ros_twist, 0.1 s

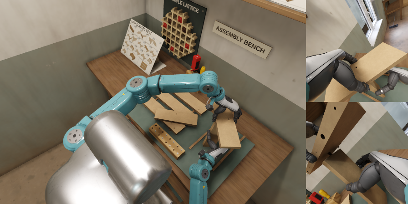R 563 -93 184, 77 64 0, 64 -77 0, 59, tips 15 9 124, 24 83 125, 7 83 125. L 564 -94 300, -6 -9 -99, -65 76 -3, 76, tips 16 -3 124, 23 -95 127, 6 -92 126. Base. Camera 18 -170 959, 47 44 -77, 68 -73 0

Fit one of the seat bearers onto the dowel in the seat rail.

right_twist: {linear: {x: 0.000, y: 0.000, z: 0.000}, angular: {x: 0.00, y: 0.00, z: 0.00}}
right_gripper: {position: 0.045}
right_thumb: {thumb_x: 0.000, thumb_y: 0.000, thumb_z: 0.000}
right_index: {index_x: 0.000, index_y: 0.000, index_z: 0.000}
right_middle: {middle_x: 0.000, middle_y: 0.000, middle_z: 0.000}
left_twist: {linear: {x: 0.003, y: -0.001, z: 0.015}, angular: {x: 0.00, y: 0.00, z: 0.00}}
left_gripper: {position: 0.078}
left_thumb: {thumb_x: 0.003, thumb_y: 0.013, thumb_z: -0.001}
left_index: {index_x: 0.000, index_y: 0.000, index_z: 0.000}
left_middle: {middle_x: 0.000, middle_y: -0.016, middle_z: 0.000}
cmd_vel: {linear: {x: 0.000, y: 0.000}, angular: {z: 0.00}}
